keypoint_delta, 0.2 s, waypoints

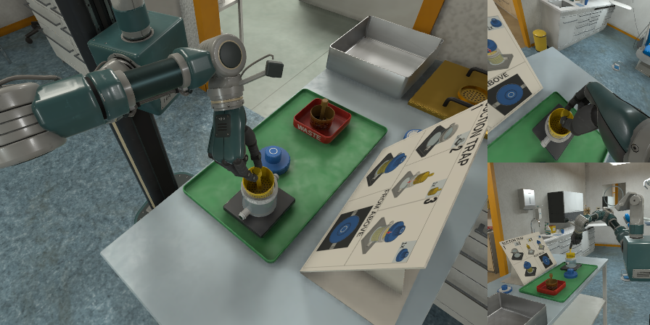R 4 499 387, 40 92 0, -33 14 -93, 6, tips 15 32 124, 16 60 126, 7 45 63, -10 43 56, -22 42 51. Camera 662, -3 77 63, 100 4 0

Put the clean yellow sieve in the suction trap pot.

R503507509495503486499500496t501509497i501491497m500500500r500500500l500500500
